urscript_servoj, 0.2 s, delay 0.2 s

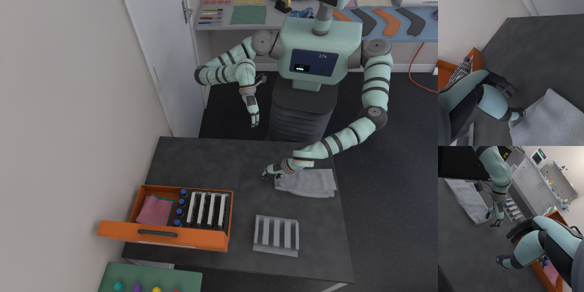R joints 49 61 -19 133 103 -111 74, 426 -185 222, 0 0 -100, 89 46 0, 36, tips 13 15 104, 18 64 105, 3 64 105. L joints 84 23 -84 60 121 -48 -23, 560 -61 30, 0 0 -100, -21 98 0, 30, tips 13 -17 104, 18 -60 106, 4 -61 105. Torso joints 244. Base. Camera 1118 -35 1010, -54 -25 -80, -32 94 -8
servoj([0.8542, 1.0665, -0.3234, 2.3281, 1.7965, -1.9385, 1.2966]) # right
rq_move(142) # right
set_thumb([0.013, 0.015, 0.104]) # right
set_index([0.018, 0.064, 0.105]) # right
set_middle([0.003, 0.064, 0.105]) # right
servoj([1.4712, 0.3950, -1.4673, 1.0397, 2.1069, -0.8312, -0.4076]) # left
rq_move(159) # left
set_thumb([0.013, -0.017, 0.104]) # left
set_index([0.018, -0.060, 0.106]) # left
set_middle([0.004, -0.061, 0.105]) # left
set_torso([0.244])
set_base([0.000, 0.000, 0.0000])

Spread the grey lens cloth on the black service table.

servoj([0.8547, 1.0667, -0.3239, 2.3287, 1.7969, -1.9389, 1.2975]) # right
set_middle([0.003, 0.063, 0.105]) # right
servoj([1.4912, 0.4130, -1.4605, 1.0809, 2.0793, -0.7747, -0.3434]) # left
set_index([0.018, -0.061, 0.105]) # left
set_middle([0.003, -0.061, 0.105]) # left
